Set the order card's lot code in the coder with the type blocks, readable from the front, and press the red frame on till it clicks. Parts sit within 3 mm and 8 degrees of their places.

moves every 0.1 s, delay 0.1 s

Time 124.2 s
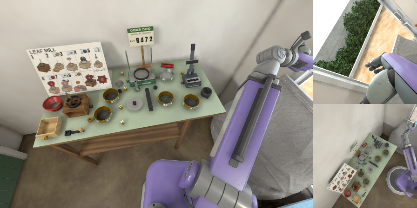C556 R660586369570500571568531433093t515490622i521603619m504605623r487605619l472601598e593588333

hold
Rm500499500
Ri498500500m500485501r500493502l500498501
Ri496500500m500461494r500464501l501481507
Ri495500500m501443477r501442485l504457503
Rm502451466r503441464l509441481
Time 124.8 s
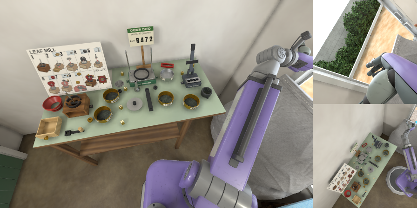C556 R660586369570500571568531433085t515490622i518603619m504576621r487581622l472589604e593588333

Rm502472471r504464462l509454467
Rm501490485r503486474l506477474
Rm501497494r501496489l503494488
Rm500499498r500499494l502498494
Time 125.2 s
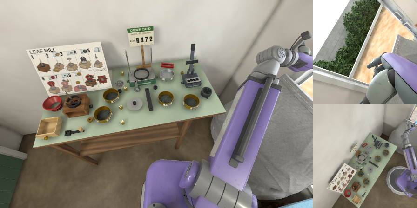C556 R660586369570500571568531433065t515490622i516603619m506537588r491532582l480534576e593588333

R494501504496499499500t500504500i500497501
R485505511490498496500t500508500i499494502
R474509520482497493500t500510500i499491502l501500499
R464512528476495491500t500510500i500490502
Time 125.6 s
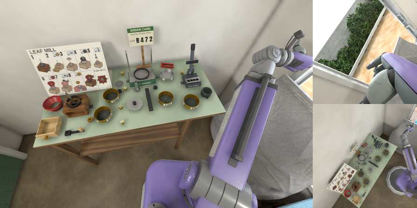C556 R656588373569504572570522432057t515496622i515599620m506536587r491532578l481532571e591589334

R457514532472494489500t500510500i500491502
R454517533470493488500t500511500i500495501
R453518531470492488500t500510500i500495501
R453518529470491489500t500507500i500493501
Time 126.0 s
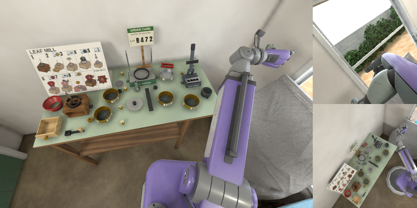C556 R639594385565523572576485436039t515509622i515589622m506536587r491532578l481532571e579595342

R453518527470491489500t500506500i500490501
R453519526470491489500t500504500i500495500
R453521524469490489500t500504500i500498500
R453521521469489490500t500498500i500498500
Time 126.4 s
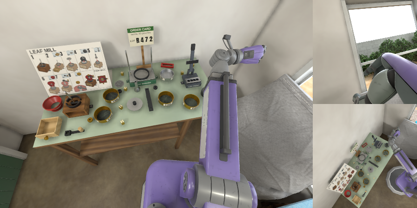C556 R619603396562542566577450460027t515516622i515580623m506536587r491532578l481532571e565602347

R454522518470489490500t500499500
R455522517470489491500i500501500
R455523516469488492500t501512498i501488499m500500498r500499498l501500498
R456524515469488492500t500501500i499501500m500501500r500499500l501500500
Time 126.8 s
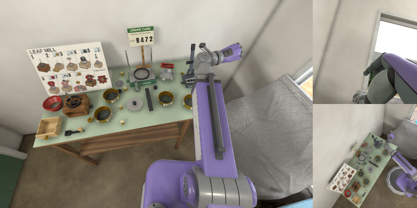C556 R601613403561560552571430497026t515516622i516579623m506536587r491532578l481532571e552606350

R456525513470488493500t500501500i500499500m500500501
R456524512470488494500t499496501i499504500m500500501r500500501
R457525511469488495500t500498500
R457526511468487495500
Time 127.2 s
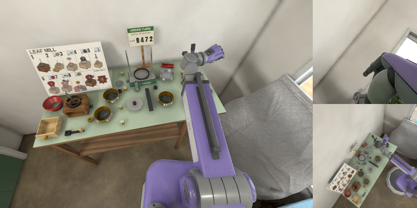C556 R582623408561572533561431538023t515518622i515577623m506536587r491531578l481532571e540608352

R457526511469487496500
R457525510469487496500
R458526509469487497500
R458526508469487498500
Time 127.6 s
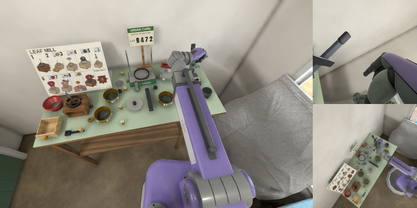C556 R565634412562577511547452574024t515518622i515577623m506536587r491531579l482532571e529609358

R458525508470487499500
R460524507471487499500
R466520505475489500500
R474515503481491500500
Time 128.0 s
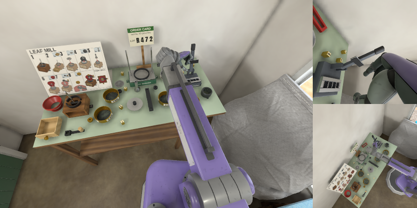C556 R548645415564576490531486594024t515518622i515577623m506536587r491531579l482532571e518610367

R486508502489495501500
R495503500495498501500
R500500499
hold
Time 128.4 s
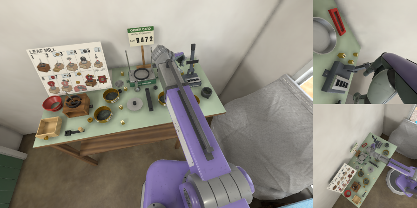C556 R542648415565574483525500597024t515518622i515577623m506536587r491531579l482532571e513610372

hold
hold
hold
R502498499
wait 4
R501500499e500500499
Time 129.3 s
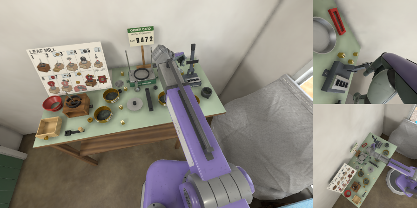C556 R543648415565574483525500597024t515518622i515577623m506536587r491531579l482532571e513609372

Re501499499
Re501498499
Re501498500
Re500498499
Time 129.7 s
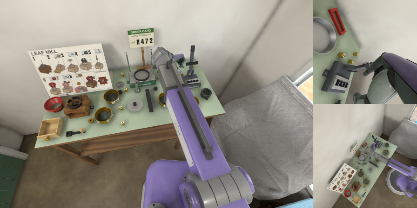C556 R542649417565574483525500597024t515518622i515577623m506536587r491531579l482532571e512610374

Re501497499
Re500497499
Re500497499
Re501497500
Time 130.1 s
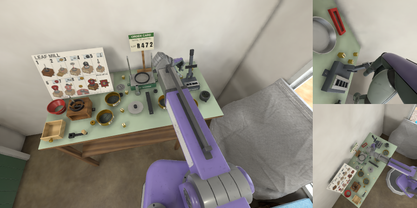C557 R543659415565574484524500597024t515518622i515577623m506536587r491531579l482532571e513619371

Re500497499
Re500496500
R501499499e500496500
Re500496500
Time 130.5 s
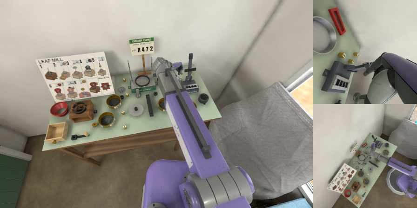C557 R538664412565574483525500597024t515518622i515577623m506536587r491531579l482532571e508623369

Re500498499
hold
hold
hold
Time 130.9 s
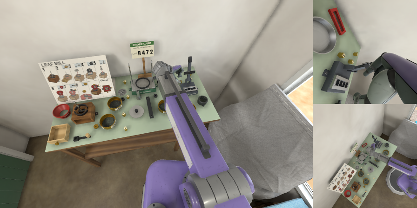C557 R540671415565574484524500597024t515518622i515577623m506536587r491531579l482532571e510629371

hold
hold
B502500500
B510503500
B521506500
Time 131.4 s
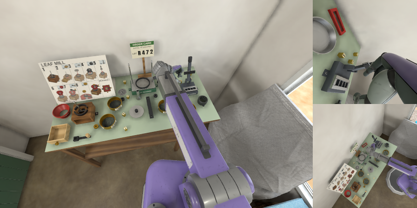C556 R540671415565574484524500597024t515518622i515577623m506536587r491531579l482532571e511629372

B527507500
B522505500
hold
hold
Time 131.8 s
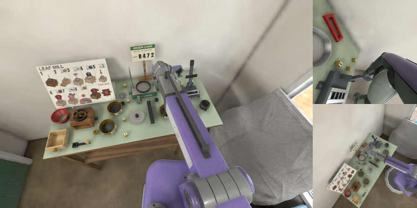C557 R540670415565574483524500597024t515518622i515577623m506536587r491531579l482532571e511627370

hold
hold
hold
hold
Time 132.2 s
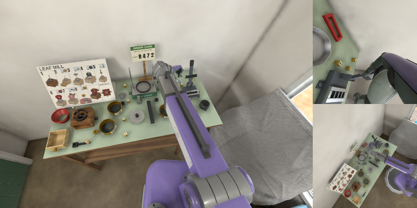C556 R540669415565574484524500597024t515518622i515577623m506536587r491531579l482532571e511627371

hold
R494506508
R489515519
R493529529500499500500
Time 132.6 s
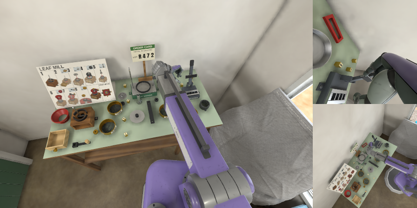C556 R539671417565574484524500597024t515518622i515577623m506536587r491531579l482532571e510628372

R504540532500498500500
R521544527
R532541519501498501500
R532533513
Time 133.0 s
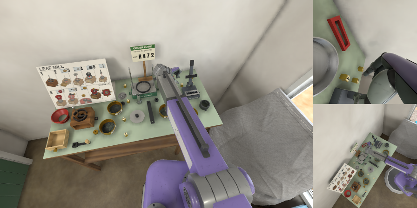C556 R542687429565574484523501597024t515518622i515577623m506536587r491531579l482532571e510640384

R523523510
R512512506
hold
R501499499
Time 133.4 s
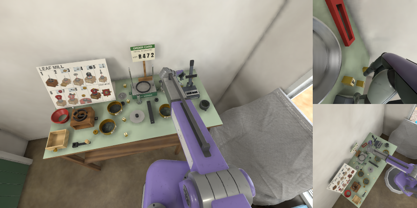C556 R550696433565575485522500598024t515518622i515577623m506536587r491531579l482532571e518649388

hold
hold
R501508499t500504500i500493500
R501516499t500507500i500490500
R501519499t500510500i501488499
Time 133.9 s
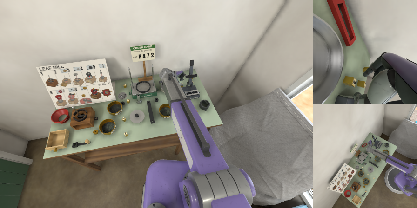C556 R550698433565575486522500598021t515520622i515573623m506536587r491531579l482532571e519650388

R501515499t500511500
R501509499t500510500
R501505499t500508500i500498500
Rt500504500i500496500
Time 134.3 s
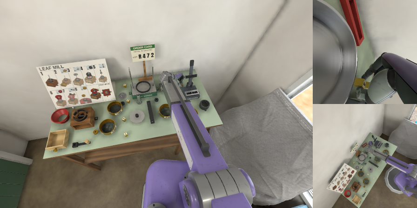C556 R550703432565575486522500598003t515532622i516564622m506536587r491531579l482532571e519656388

Rt500500499i500502500
Rt500505498i500499500m500499498r500500498l501500499
Rt501510496i501494498m500498496r500499496l502499496
Rt501512496i501490498m500498496r500499496
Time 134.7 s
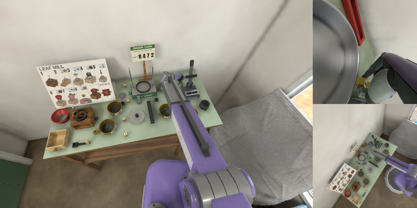C556 R550704433565575486522500598000t515535621i516564623m506536586r491531578l482532570e519657388

Rm500498496r500499496l502499496
Ri502489498m500498496r500499496l502499496
Rt501511497i502487497m501499496r500499496l501499496
R501498499t501513496i502487497m501499496r500499496l501499496
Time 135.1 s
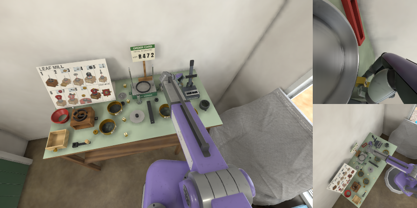C556 R550704432565575486522500598000t515536621i516563622m506533581r492530573l483530564e519657388

R501495499m500499496r500499496l501500497
R500485499502498499500m500499496r500499496l501500497
R499475498504495499500m500499496r500499496
R496476495511488498500m500499496r500499496l500501498
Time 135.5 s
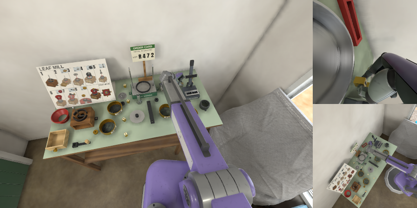C556 R550700433566574488520498598000t515536622i516563622m507532576r492528569l484530560e519655387

R494483492517481498500
R493490488520476497500m500500497r500500497l500501499
R494493487521474497500
R497495486519474497500
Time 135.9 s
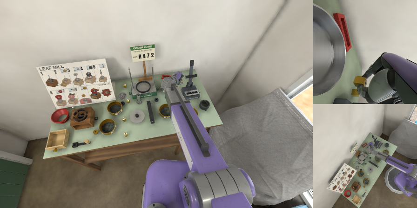C556 R547694431567571522494476597000t515536622i516563622m507532572r492528566l483531557e522654372

R499497485516476497500m500501498r500501498
R502498486511479498500
R503498487508482498500
R505498489505485498500
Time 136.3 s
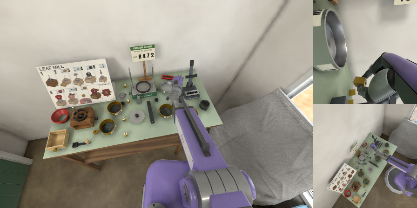C556 R546692427557561555464459584000t515536622i516563622m507532570r492529565l483531557e532660354

R506498489504487498500
R505498490502488497500
R505498491502489497500
R505498492501489496500
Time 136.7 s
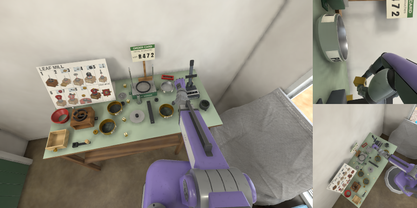C556 R548691423549556567448457574000t515536622i516563622m507532570r492529565l483531557e540662347

R505498492500489496500
R505498492500488496500
R505498492499488496500
R505498491498486495500
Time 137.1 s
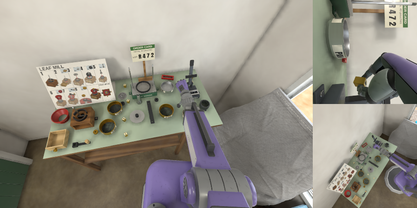C556 R549691421541553574435460564000t515536622i516563622m507532570r492529565l483531557e548661344

R506498491497485494500
R508499490496482493500
R509499489494480493500
R512498487492476492500
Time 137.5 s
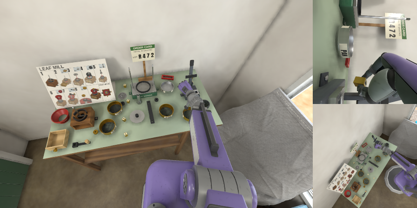C556 R551690417528553580419469549000t515536622i516563622m507532570r492529565l483531557e557659342

R515498487490473490500
R518497486488470489500
R519496487487470489500
R520495487488471490500
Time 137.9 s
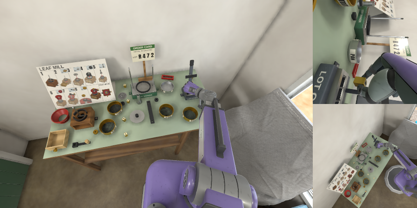C556 R556690412506562578403486518000t515536622i516563622m507532570r492529565l483531557e572653346

R520495488489473490500
R517495490491478492500
R512496493493484495500
R506497497496491498500
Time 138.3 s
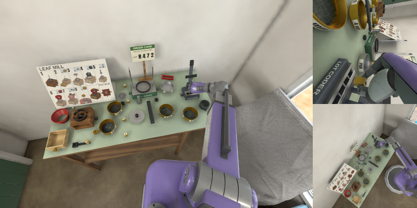C556 R563689407490573568401499486000t515536622i516563622m507532570r492529565l483531557e585645356

R502498499499496499500
hold
hold
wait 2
R499499500
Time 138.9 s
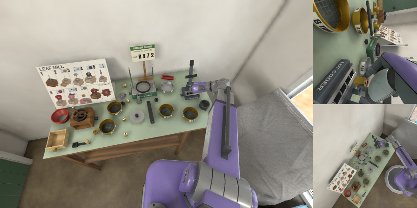C556 R564689406487574566402500481000t515536622i516563622m507532570r492529565l483531557e588643359

R498499500
hold
hold
hold
R501504499500503502500
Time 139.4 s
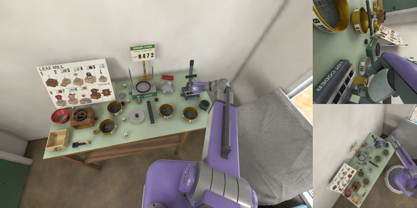C556 R563689407487574566402500481000t515536622i516563622m507532570r492529565l483531557e587643359

R503509499501506504500
R503512499501506503500
R502511499
R500509500
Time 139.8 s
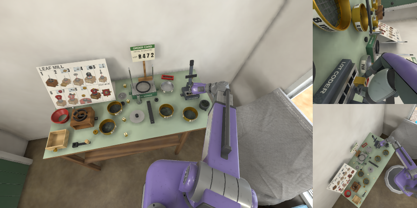C556 R564692407488573567401496487000t515536622i516563622m507532570r492529565l483531557e588647357

R500508500
R500507499
R501505499
R500503499
